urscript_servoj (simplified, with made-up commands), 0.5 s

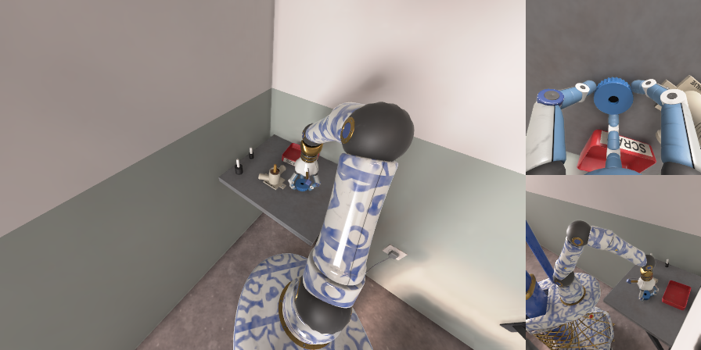R joints 32 26 18 107 -11 48 -50, 478 -135 819, 0 -1 -100, 75 67 0, 58, tips 0 -37 146, 32 19 146, -32 19 146. Torso joints 414. Base. Head -12 48. Camera 17 134 1437, 65 -14 -74, -21 -98 0
servoj([0.5624, 0.4595, 0.3138, 1.8756, -0.1943, 0.8342, -0.8782])
rq_move(151)
set_thumb([0.000, -0.037, 0.146])
set_index([0.032, 0.019, 0.146])
set_middle([-0.032, 0.019, 0.146])
set_torso([0.414])
set_base([0.000, 0.000, 0.0000])
set_head([-0.2107, 0.8377])

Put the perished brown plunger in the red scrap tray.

servoj([0.5787, 0.3444, 0.3428, 1.7836, -0.1402, 1.0331, -0.9274])
rq_move(139)
set_thumb([0.000, -0.040, 0.146])
set_index([0.034, 0.019, 0.146])
set_middle([-0.035, 0.021, 0.146])
set_base([0.000, 0.000, -0.0001])
set_head([-0.2105, 0.8351])
